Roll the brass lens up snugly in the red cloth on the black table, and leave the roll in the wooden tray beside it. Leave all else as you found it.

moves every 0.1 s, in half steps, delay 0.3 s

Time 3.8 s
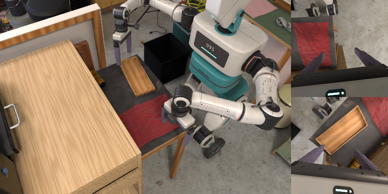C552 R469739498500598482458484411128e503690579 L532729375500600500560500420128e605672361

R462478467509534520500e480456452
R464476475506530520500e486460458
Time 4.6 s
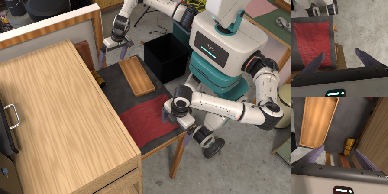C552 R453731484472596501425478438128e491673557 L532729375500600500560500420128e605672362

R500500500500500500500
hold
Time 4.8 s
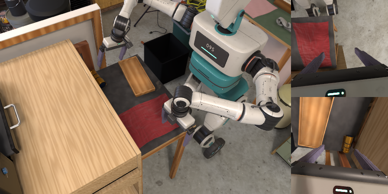C552 R452730484469595502423476441128e491671555 L532729375500600500560500420128e605672362

hold
R483504490500500500480 L515508502500502500483
R465510481500500500460 L533516504500506500460
R450522474502500501460 L551526505500508500460
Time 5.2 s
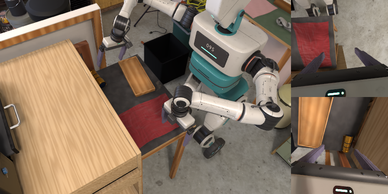C552 R452730484469595502423476441128e491671555 L532729375500600500560500420128e605672362

R441534473501500503460 L564532507500510500460
R447544479499500502478 L570534508500512500460
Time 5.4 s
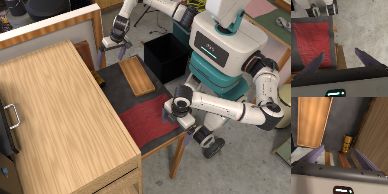C552 R450730483469595502423476441128e491671554 L533729375500600500559500419128e607672361

R461548488 L569532507501512498460
R473546495 L552526506501508498460
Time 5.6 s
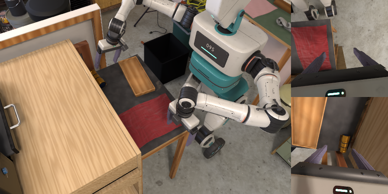C552 R443733479469595503423476441083e489672547 L541733376500600500556500417096e615675358

R482538498 L535518505501504498460
R491522499 L518508502501502498460
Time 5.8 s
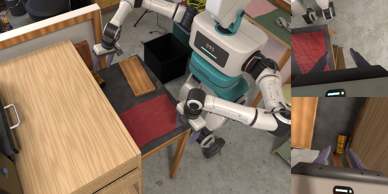C552 R438738477469595502423476441072e487674545 L549737376499600499552500414088e622677356

L506502501500502500461
hold
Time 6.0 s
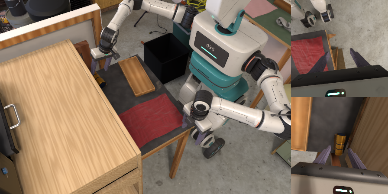C552 R435743477469595502423476441072e487676544 L554740377500600500549500413076e626679355

hold
hold
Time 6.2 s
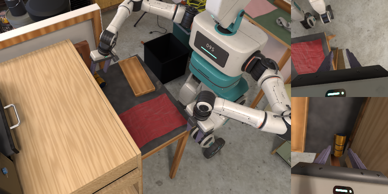C552 R435745477468595502423476441072e487676544 L555740377500600500549500413045e627679355

hold
R496518502500498500500
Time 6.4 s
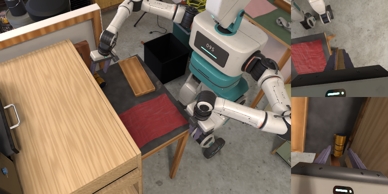C552 R435745477468595502423475441072e487676544 L555740377500600500548500413026e627679355

R493536503500498500497
R491544504500498500500
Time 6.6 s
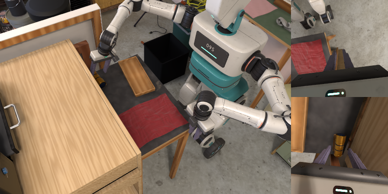C552 R435745477468595502423475441072e487676544 L555740377500600500549500413026e627679355

R489542503
R487538502
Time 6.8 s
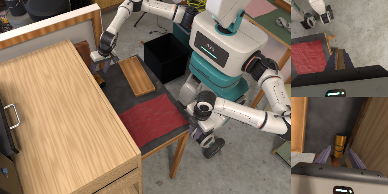C552 R434749477468595502424475440072e486678544 L555740377500600500549500413026e627679355

R490532501
R494518501
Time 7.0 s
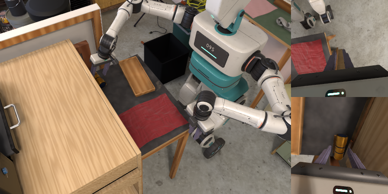C552 R433752477468595502424476440069e486679544 L555740377500600500549500413026e627679355

R498506499
hold
